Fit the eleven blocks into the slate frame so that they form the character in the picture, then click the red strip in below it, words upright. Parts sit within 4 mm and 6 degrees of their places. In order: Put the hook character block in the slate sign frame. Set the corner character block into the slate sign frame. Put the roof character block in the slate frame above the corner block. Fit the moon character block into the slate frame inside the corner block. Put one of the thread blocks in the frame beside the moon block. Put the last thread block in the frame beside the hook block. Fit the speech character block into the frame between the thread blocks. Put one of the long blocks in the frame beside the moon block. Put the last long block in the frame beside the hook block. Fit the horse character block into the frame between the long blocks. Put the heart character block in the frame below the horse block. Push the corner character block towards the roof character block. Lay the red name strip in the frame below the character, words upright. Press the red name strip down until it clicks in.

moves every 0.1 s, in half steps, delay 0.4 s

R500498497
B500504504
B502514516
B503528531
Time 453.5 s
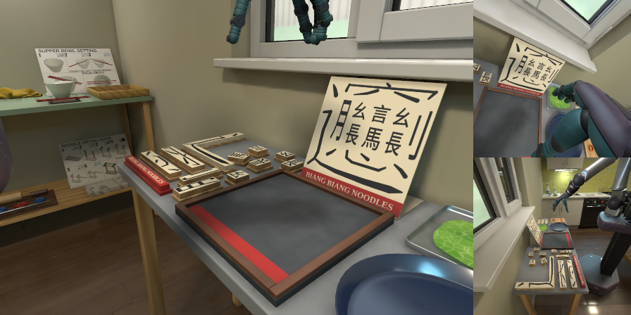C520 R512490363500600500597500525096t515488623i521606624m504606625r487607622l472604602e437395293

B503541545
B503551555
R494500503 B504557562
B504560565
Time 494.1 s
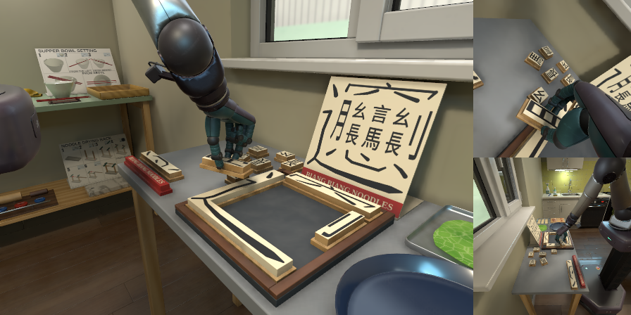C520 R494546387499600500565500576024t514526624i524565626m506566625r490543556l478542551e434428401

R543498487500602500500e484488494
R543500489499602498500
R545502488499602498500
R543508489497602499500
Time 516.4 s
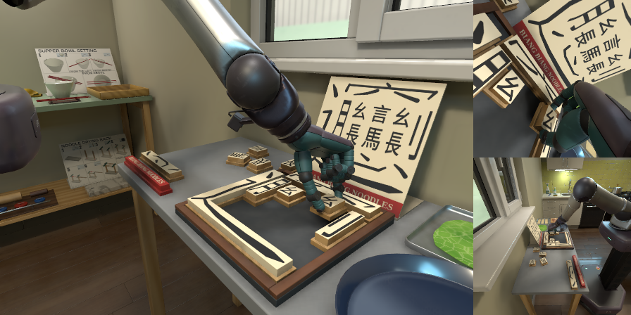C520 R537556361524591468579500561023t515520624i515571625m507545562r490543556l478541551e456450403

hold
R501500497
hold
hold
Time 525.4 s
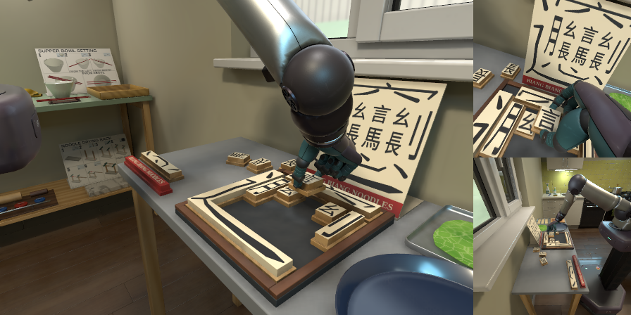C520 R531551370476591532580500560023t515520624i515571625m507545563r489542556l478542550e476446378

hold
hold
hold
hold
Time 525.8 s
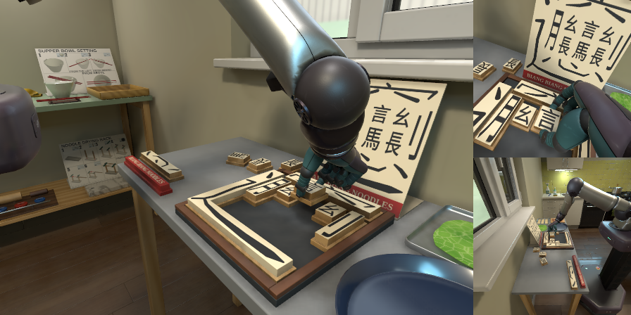C520 R531553368475591532579500562023t515520624i515571625m507545563r490543556l478542550e478448377

R498498501
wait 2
R498508501
R498518501500498500500
R499528503
R499532503
R500528504
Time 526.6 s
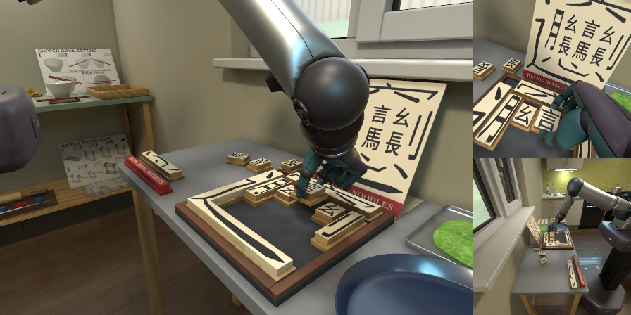C520 R531553368475591532579500561023t515520624i515571625m507545563r490543556l478542550e478448377

R499522503
R500512500
hold
hold
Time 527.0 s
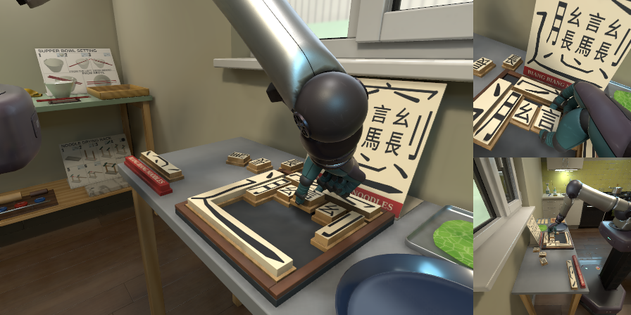C520 R531558369475591532578500562023t515520624i515571625m507545563r490543556l478542550e480451377

hold
Rt501510498i501491498
Rt500503500i500497500
Rt500499500i500501500
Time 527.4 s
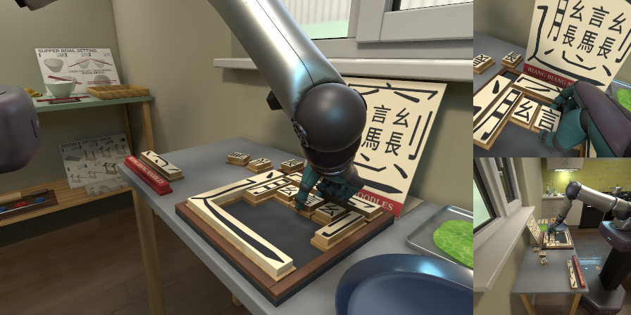C520 R531560369475591532578500562023t515520624i515571625m507545563r490543556l478542550e480452377

Rt500497500i500503500
Rt500497500i500503500
hold
Ri500502500m500499503r500499502l500499501
Ri500502500m500499507r500498505l500499503
Rm500499509r500499504l501498506
R498488501r501497504l501499504
R496476502497500499500t500495500i500506500m499500505r500498504
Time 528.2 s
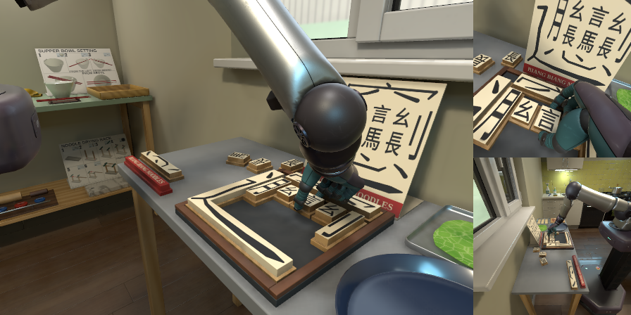C520 R531560369475591532578500562028t515517624i515575625m507545563r490543556l478542550e480452377

R487458510493500494500t500493500i500508500l500500502
R474446525483500488500r500500502e440446552
R458446557469500475500r500500502e396430589
R446454588455500463500l500500502e352428618
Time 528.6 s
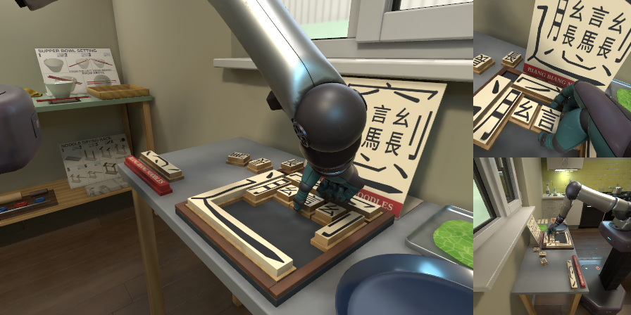C520 R531559369475591532578500562029t515516624i515577625m507543572r490540561l478540556e480451377

R447470616445500457500t500499500e320446630
R458484634442500454500r500501501e307474627
R479492642442500454500l501500501e316504612
R496498647445500457500e340524593
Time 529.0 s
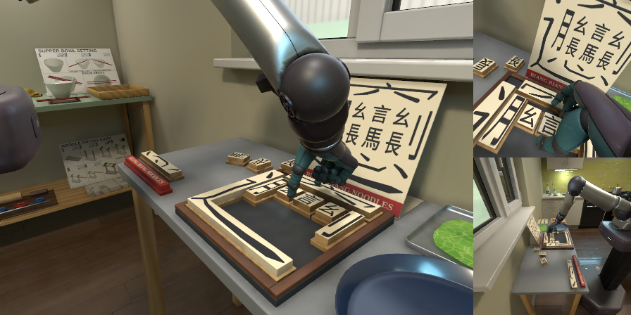C520 R528551374483596522578500562039t515510624i515584625m506543574r490539565l478540557e466441388

R514504647451500461500e380536570
R527512646457500463500
R534526632464498468500
R535536616470498472500
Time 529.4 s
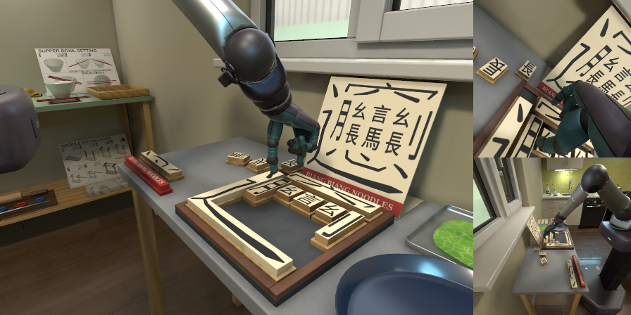C520 R524549394507599491578501562040t515509624i515584625m506543574r490540566l479539559e438439407

R527536584480500480500
R519530555487500486500
R511518528
hold
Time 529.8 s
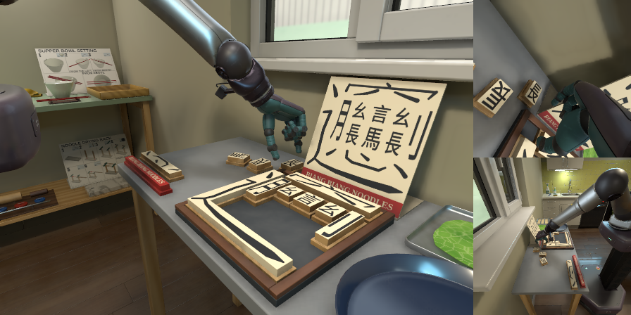C520 R528552415524591468578501562040t515509624i515584625m506543574r490540566l479539559e432443412

hold
hold
hold
hold
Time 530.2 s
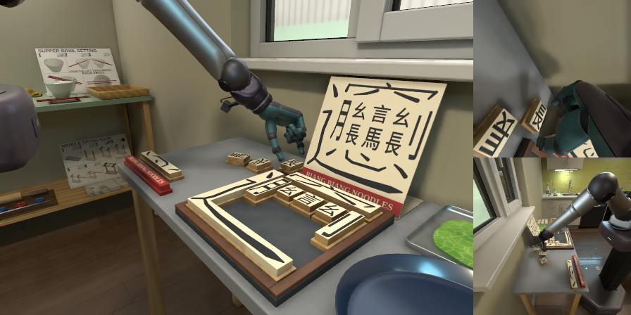C520 R532556424531587461578500562040t515509624i515584625m506543574r490540566l479539559e437445411

R499506498
R501516497
R501526497
R501528497500498500500t500505500i500495500
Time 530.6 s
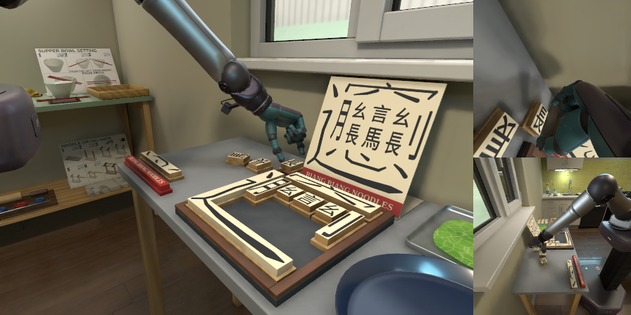C520 R532557424531586461578500562040t515509624i515584625m506543574r490540566l479539559e437446411

R501524497
R499518498i500495500
Rt500504500i500495500
Ri500495500
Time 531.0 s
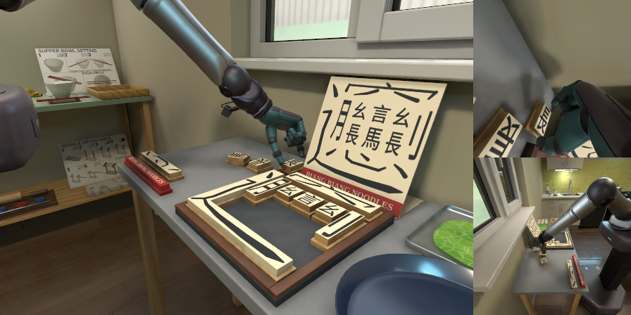C520 R532560424531586461578500562039t515509624i515584625m506543574r490540566l479539559e436450414

Rt500503500i500495500
Rt500499500i500499500
Rt500505499i500495499r500500499
Rt501510499i501490499m500500497r500500497l500500497
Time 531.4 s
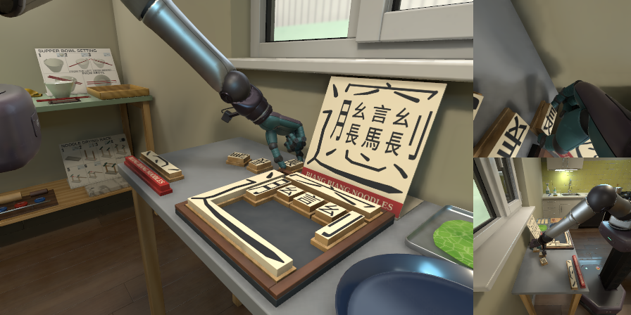C520 R532562424531586461578500563031t515515624i515577625m506543574r490540566l479539559e434454415

Rt501514498i501488498
Ri501488498m501500497r500500497
Rt501514498i501487498m501500497r500500497l501501498
Rm500500497l501501498
Rm500500497r500500497l501501498
Rm500500497r500500497l500500498
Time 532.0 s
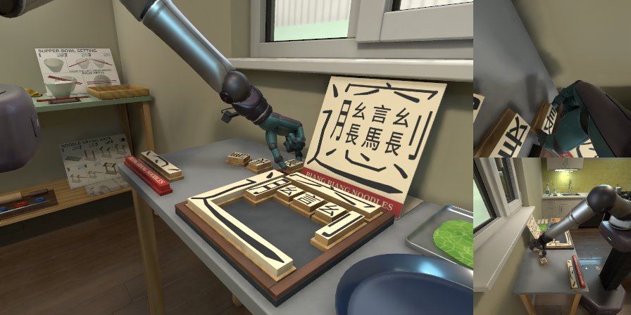C520 R532562424531586461578500563028t515516624i515575625m507543570r490540562l479540556e434454415

R500498496
Rm500500497r500501497l500500498
hold
R500498496
Rm500501498r499501499l500501499
hold
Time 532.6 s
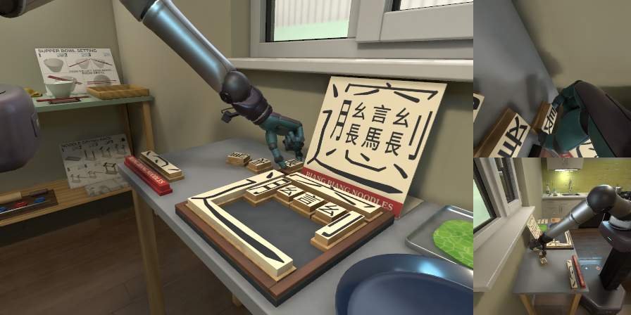C520 R532562424531587461578500563028t515516624i515575625m507543566r490540558l479540553e434454416

hold
R498488496r500502499
R498474495
R489454485
R475438470
R457432445
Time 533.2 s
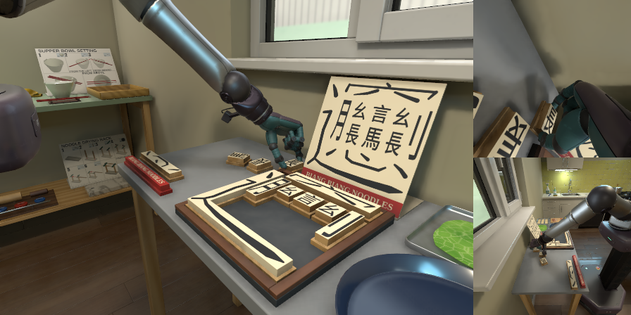C520 R532562424531586461578500563029t515516624i515575625m506544563r490542557l478542551e434454416

R443432418e385502524
R434446394500502500500e373538534
R435460376e385560533
R442474364e414572528
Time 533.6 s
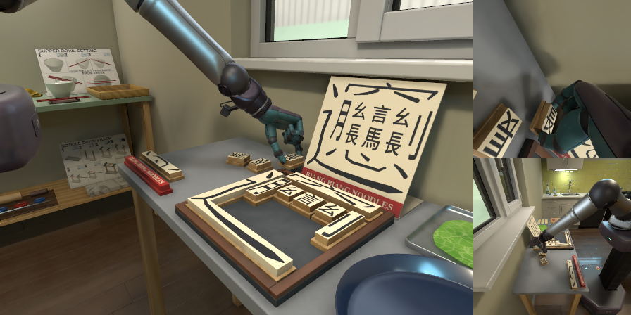C520 R530555421532586461578500563029t515516624i515575625m506544563r490543556l478542551e429447414

R450486356e445576523
R457494353e473578519
R463502352e501580517
R471514364e524586513
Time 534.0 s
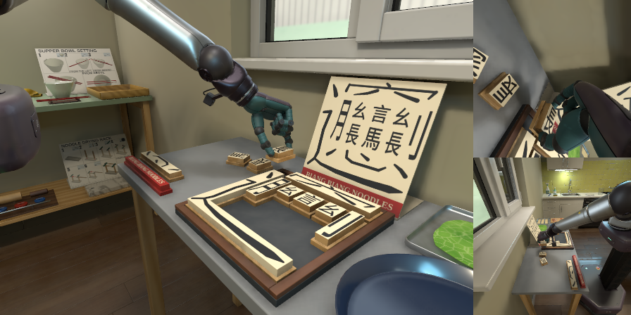C520 R520548405531587461578501563029t515516624i515575625m506544563r490543556l478542551e410455420

R478526380500502500500e534582513
R486532412
R491530442
Rt500513498i502486497m500501500
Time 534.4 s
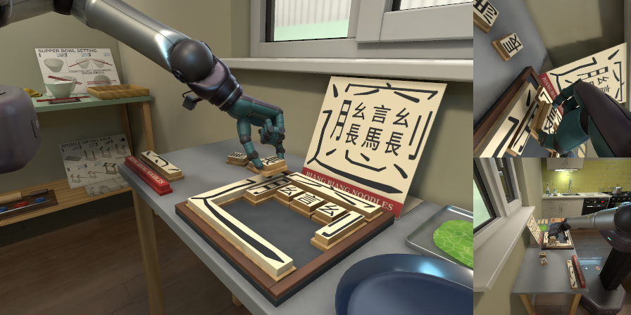C520 R513547382531587461578500562029t515516624i515575625m506544563r490543556l478542551e408468423

R498510486
hold
hold
hold
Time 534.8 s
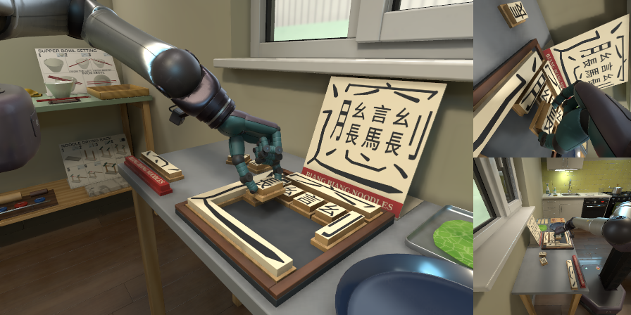C520 R510552369531587461579500562029t515516624i515575625m506544563r490543556l478542551e413478424

R500506500
R499516503500502500500
R499526503
R500534504
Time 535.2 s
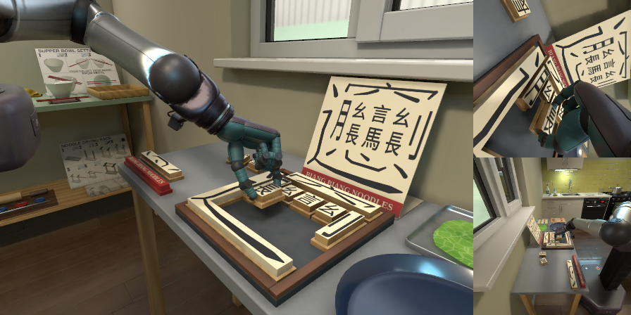C520 R510553368531587460579500562029t515516624i515575625m506545563r490543556l478542551e413478424

R500532504
R501524508
R507514510e497514499
R512506512
